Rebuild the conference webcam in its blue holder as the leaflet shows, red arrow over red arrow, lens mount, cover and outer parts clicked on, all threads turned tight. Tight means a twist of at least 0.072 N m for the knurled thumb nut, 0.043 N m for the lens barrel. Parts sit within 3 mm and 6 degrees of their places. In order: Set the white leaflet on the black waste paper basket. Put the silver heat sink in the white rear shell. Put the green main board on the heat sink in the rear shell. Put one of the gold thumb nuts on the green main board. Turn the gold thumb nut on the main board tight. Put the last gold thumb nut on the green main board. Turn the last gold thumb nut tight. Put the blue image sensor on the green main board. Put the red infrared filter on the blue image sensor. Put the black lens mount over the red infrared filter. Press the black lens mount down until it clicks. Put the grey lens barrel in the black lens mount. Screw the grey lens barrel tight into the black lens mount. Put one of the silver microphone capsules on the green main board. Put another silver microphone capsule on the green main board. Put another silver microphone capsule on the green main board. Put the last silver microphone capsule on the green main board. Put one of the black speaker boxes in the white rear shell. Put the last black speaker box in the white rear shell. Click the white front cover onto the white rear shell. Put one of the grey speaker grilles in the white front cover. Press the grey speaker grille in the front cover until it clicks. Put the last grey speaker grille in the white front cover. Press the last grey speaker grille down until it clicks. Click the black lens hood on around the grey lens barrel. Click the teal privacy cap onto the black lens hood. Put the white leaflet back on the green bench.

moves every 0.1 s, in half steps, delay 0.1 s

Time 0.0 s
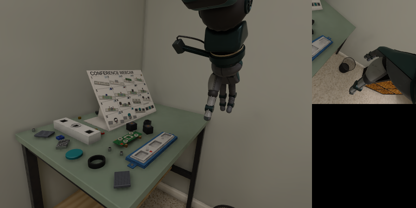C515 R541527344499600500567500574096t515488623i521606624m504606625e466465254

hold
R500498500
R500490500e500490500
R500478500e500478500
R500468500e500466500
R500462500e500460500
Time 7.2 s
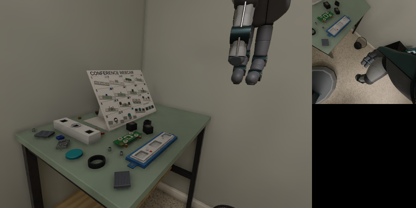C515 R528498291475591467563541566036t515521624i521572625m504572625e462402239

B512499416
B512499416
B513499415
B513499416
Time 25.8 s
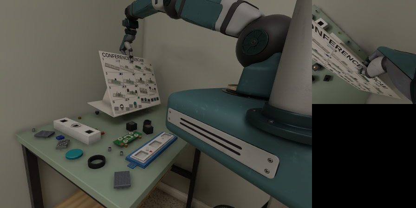C515 R467501476543588479428547552000t515539624i521550626m506552625e515449401

R612496507497518497500
R611498494498518499500
R611498486498518499500
R609496477498518499500
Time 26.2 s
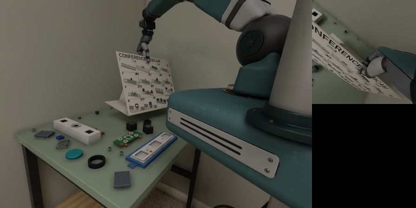C515 R490500477540587472436549560000t515539624i521550626m506552625e528434397

R609496473498516499500
R608498469500516500500
R605498462500518500500
R602496457498518499500
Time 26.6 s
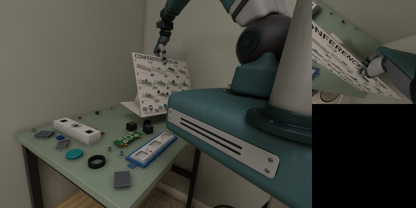C515 R516500470535587466446549569000t515539625i521550626m506552625e543419386

R602496452498518499500
R600498450498518499500
R599498448498518499500
R599496448498520499500
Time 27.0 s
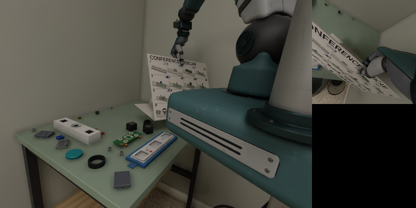C515 R537500459530587461456549575000t515539625i521550626m506552625e551411375

R602496451498522499500
R604498453500524500500
R606498458500526500500t507539478i497474487m499490495
R609496463498528499500
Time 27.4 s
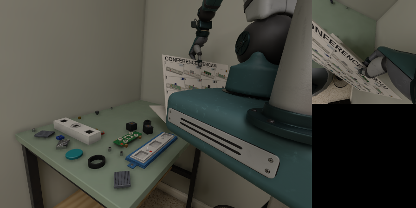C515 R556500449524587457468549581000t515539625i521550626m506552625e556407367

R611498465498528499500
R613498466498528499500
R612498468498528499500
R612498468498530499500
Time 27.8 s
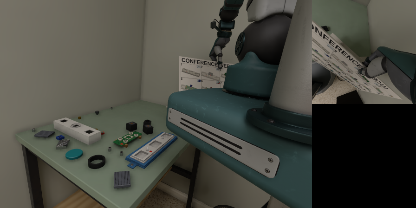C515 R581500440513587453488549586000t515539625i521550626m505552625e563405361

R614496468500530500500
R615496471500528500500
R615498471500528500500
R614498466500528500500
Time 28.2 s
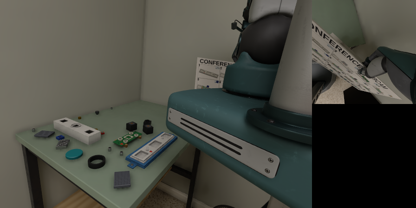C515 R601500434504587451505549587000t515539625i521550626m505552625e567405360

R604498451500528500500
R589500437500526500500
R568514431500522500500
R547534438500518500500
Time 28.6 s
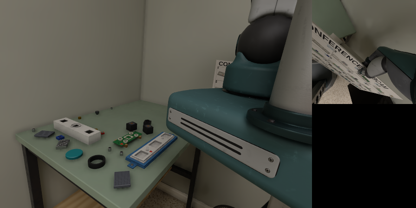C515 R622500423493587451524549584000t515539625i521550626m505552625e573406358

R527562460500512500500i497475487m500491496
R513588483
R507602498
R502608501
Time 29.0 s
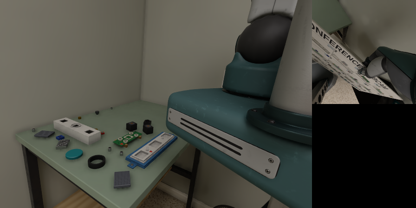C515 R628516414489587452532549581000t515539625i521550626m504552625e580408361

R500610500
R500610500
R499610502
R499602502t507540477m501492496
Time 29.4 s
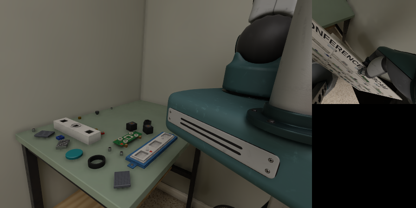C515 R628537414488587452531549581000t515539625i521550626m504552625e587414369

R499562502
R500520500
hold
R498498499
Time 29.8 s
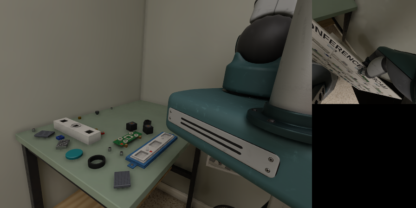C515 R628551414489587452531549581000t515539625i521550626m504552625e593420376

R499506502
R499544502
R500586500
R500610500
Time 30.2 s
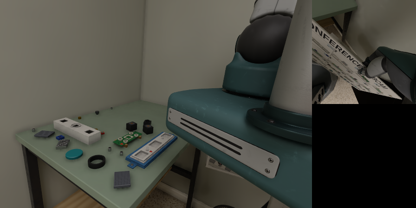C515 R628555414489587452531549582000t515539625i521550626m504552625e595423378

R500610500
R498610499500500500500
R500608500
R500610500
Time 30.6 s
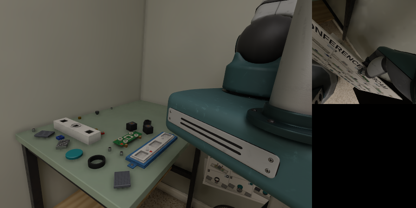C515 R628582414488587452531549581000t515539624i521550626m504552625e606444390

R500608500
R500608500
R500610500
R498610499
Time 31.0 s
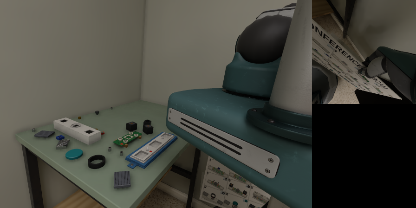C515 R628606414488587452531550581000t515539624i521550626m504552625e612465397

R500608500
R499604502
R499598502
R498578499
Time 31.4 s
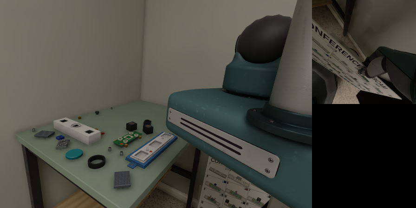C515 R628630414488587452531550581000t515539624i521550626m504552625e614487399

R498556499
R500542500
R501536502
R503528511500498500500
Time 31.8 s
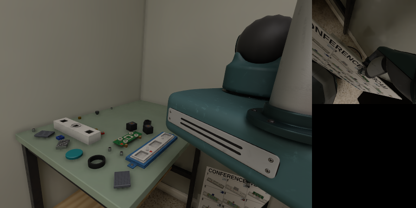C515 R628642414488587452531549581000t515539624i521550626m504552625e614498399

R507522520
R509518527500498500500
R511516530500496500500
R509512529
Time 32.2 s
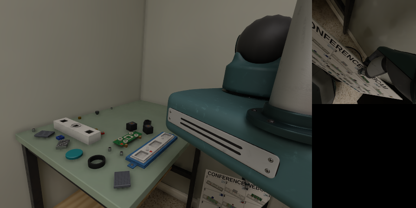C515 R629647418489587452530549582000t515539624i521550626m504552625e612503399

R508508525
R502504515502498499500
R500502506
hold
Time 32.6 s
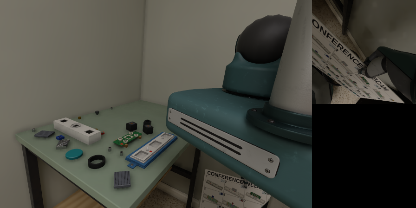C515 R631649423490587452529549582000t516540624i521551626m504552625e611507399

hold
Rt503522491i498487495m500496498
Rt499500500i500501500m500499500
Rt500498500i500502500m500502500
Rt501496499i501507501m500504500
Rt501492499i501513501m500512500
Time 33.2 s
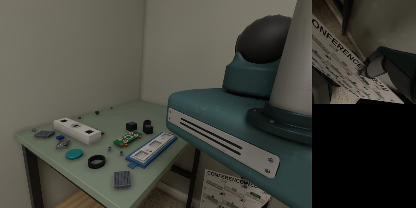C515 R631649423491587452529549583001t515536625i521551626m504553625e611507399

Rt500484498i500523499m500516500
Rt500487500i500519499
Rt500493500i500509498
Rt500500501
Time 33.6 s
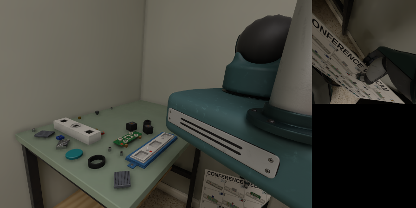C515 R631649423491587452529549583033t515522624i521572626m504569625e611507399

Ri500498500
hold
Ri500499500
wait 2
R505476514
R509450527499500502500
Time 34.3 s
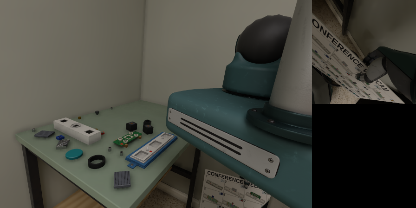C515 R631649423490587452529549582031t515524625i521570625m504569625e611507399

R512432534
R507422535
R498408531502502501500
R487398526502502499500
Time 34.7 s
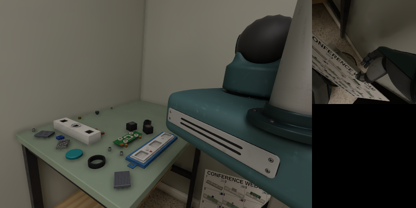C515 R633631431490587452529548583031t515524625i521570625m504569625e610490403

R478394519504500499500
R475392516502500499500
R476392514502502499500
R475392516502502499500
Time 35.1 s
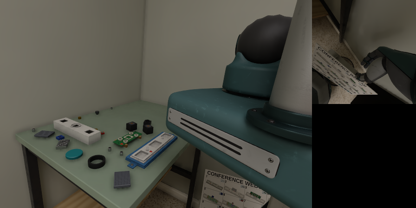C515 R628607435491589456530545584031t515524625i521570625m504569625e606467403

R475394516502502501500
R475392516502500501500
R476392514504500499500
R476392514504502499500
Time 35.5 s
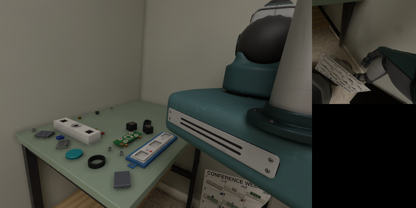C515 R623584439492591459531542586031t515524625i521570625m504569625e598447399

R473392516504502501500
R471394515504502501500
R464396511504502501500
R457398505506502500500
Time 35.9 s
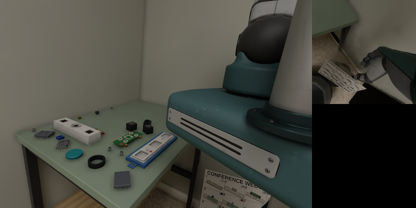C515 R617564441492592462532539586031t515524625i521570625m504569625e591434393

R448402501508502500500
R438408498508504500500
R428416491510504501500
R420426483512504501500
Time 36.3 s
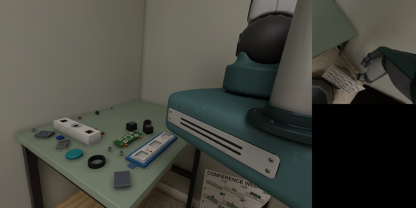C515 R606543441492595469534532588031t515524625i521570625m504569625e580418382

R411436478514504504500
R405442475515504504500
R403448474515502506500
R405452475515500506500
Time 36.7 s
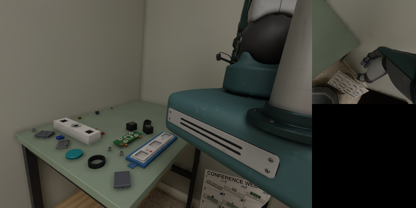C515 R587529437489597480536522591031t515524625i521570625m504569625e568407366

R417458478513500506500
R430464482511498507500
R449474489507498506500
R466486495
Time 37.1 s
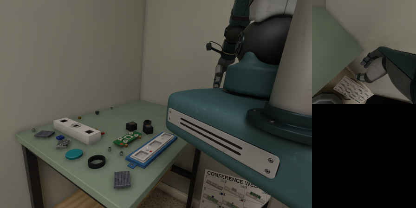C515 R571521432486598489535515593031t515524625i521570625m504569625e560403350

R480494499501500502500
hold
hold
hold
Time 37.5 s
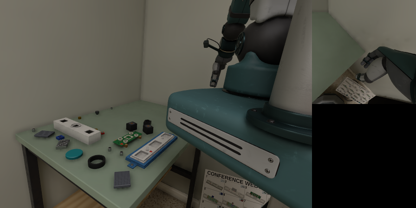C515 R568519432485598490534514593031t515524625i521570625m504569625e559402347

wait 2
Rt500499500i500502501
Rt499491501i499511502m500493496
Rt499479502i497523502m501479478
Rt500470499i495527499m502477463
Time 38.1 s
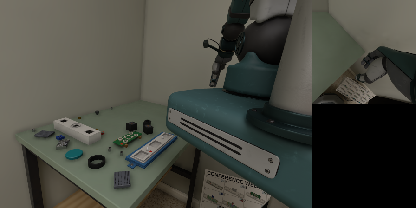C515 R568519432485598490534515593037t515519625i520577627m504565622e559402347

Rt501473497i496524496m501483459
Rm501494475
Rt500492498i499507498m501499487
Rm500500495
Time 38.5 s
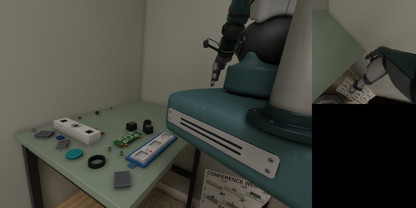C515 R568519432485598490534515593069t515489624i516604624m506543579e559402347

Rm500500496
Rm500500498
R494500500500498500500
R471500499500490500500
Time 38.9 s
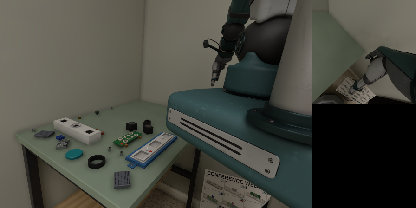C515 R567519432485598490534515593072t515488623i516606624m506544574e558402347

R443500495500482500500
R417500493501472498500
R397500489499466498500t500506502i499493502
R388500485498464499500t500511502i499488502
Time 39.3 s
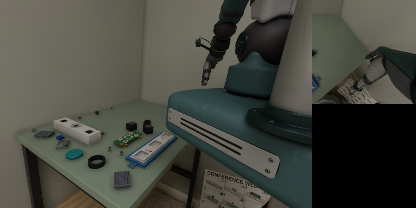C515 R552520430489599487516514598070t515489623i515604624m506544574e557402346

R387500480500464500500t500511501i500489501
R387500472500464500500t500511500i500488500
R389498464500464500500t500509499i500490499
R391498457500464500500t500510500i500489500
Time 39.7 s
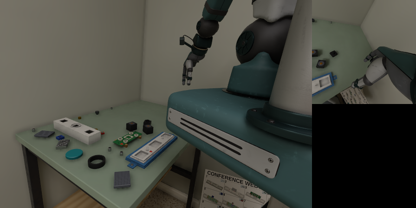C515 R533520426493599485493515599050t515502625i515590625m506544574e555402345

R393500451500464500500t500512500i500488500
R397500444500464500500t500512500i500487500
R402500441500464500500t500510500i500489500
R413500440500466500500t500509500i500495500
